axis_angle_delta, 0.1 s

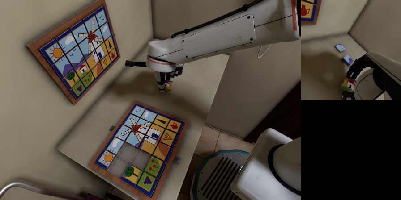R 620 35 903, 1 -1 -100, 50 -86 1, 50, tips 21 31 176, 34 102 178, 9 102 177, -14 60 80, -31 59 73. Base. Camera 291 413 1437, 46 -39 -79, -72 -69 -8

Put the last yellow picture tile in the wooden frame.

position: -1.7 3.8 0.1; rotation: 0.06 0.06 1.00 9.0; gripper: 3.5; thumb: 0.1 1.6 -0.3; index: 0.0 -0.8 -0.1; middle: 0.0 -0.7 -0.2; ring: 0.0 0.0 0.0; little: 0.1 0.0 0.0
base: 0.0 0.0 0.0
